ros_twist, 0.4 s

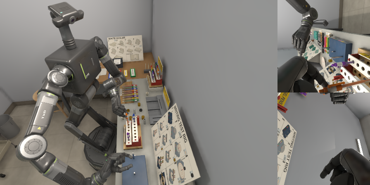R 458 -430 234, 97 21 16, -26 87 42, 9, tips 15 30 124, 16 64 125, 6 44 74, -10 41 66, -21 39 60. L 342 -147 209, 74 -3 -68, 3 100 -1, 1, tips 16 -35 124, 16 -58 126, 7 -45 63, -10 -43 56, -22 -41 51. Base. Camera 599 -689 928, -21 71 -67, 97 25 -4

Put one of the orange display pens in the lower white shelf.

right_twist: {linear: {x: 0.000, y: 0.000, z: 0.000}, angular: {x: 0.00, y: 0.00, z: 0.00}}
right_gripper: {position: 0.010}
right_thumb: {thumb_x: 0.000, thumb_y: 0.000, thumb_z: 0.000}
right_index: {index_x: 0.000, index_y: 0.000, index_z: 0.000}
right_middle: {middle_x: 0.000, middle_y: 0.000, middle_z: 0.000}
right_ring: {ring_x: 0.000, ring_y: 0.000, ring_z: 0.000}
right_little: {little_x: 0.000, little_y: 0.000, little_z: 0.000}
left_twist: {linear: {x: -0.001, y: 0.000, z: -0.011}, angular: {x: 0.00, y: 0.00, z: 0.00}}
left_gripper: {position: 0.000}
left_thumb: {thumb_x: 0.000, thumb_y: 0.000, thumb_z: 0.000}
left_index: {index_x: 0.000, index_y: 0.000, index_z: 0.000}
left_middle: {middle_x: 0.000, middle_y: 0.000, middle_z: 0.000}
left_ring: {ring_x: 0.000, ring_y: 0.000, ring_z: 0.000}
left_little: {little_x: 0.000, little_y: 0.000, little_z: 0.000}
cmd_vel: {linear: {x: 0.000, y: 0.000}, angular: {z: 0.000}}
